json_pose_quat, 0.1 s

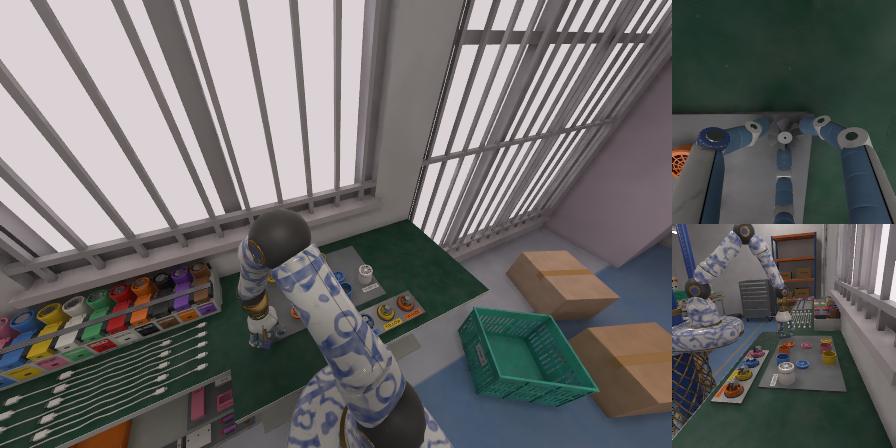R 432 178 775, 0 0 -100, 50 86 0, 37, tips 0 -26 147, 24 14 147, -22 13 147. Base. Camera 18 116 1549, 70 -32 -63, -42 -91 0
{"arm": {"position": [0.432, 0.178, 0.775], "rotation": [0.001, -0.261, -0.965, 0.000], "gripper": 0.037, "thumb": [0.000, -0.026, 0.147], "index": [0.024, 0.014, 0.147], "middle": [-0.022, 0.013, 0.147]}, "base": [0.000, 0.000, 0.000]}

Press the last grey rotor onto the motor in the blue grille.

{"arm": {"position": [0.432, 0.178, 0.774], "gripper": 0.020, "thumb": [0.000, -0.012, 0.141], "index": [0.007, 0.004, 0.139], "middle": [-0.005, 0.003, 0.138]}}
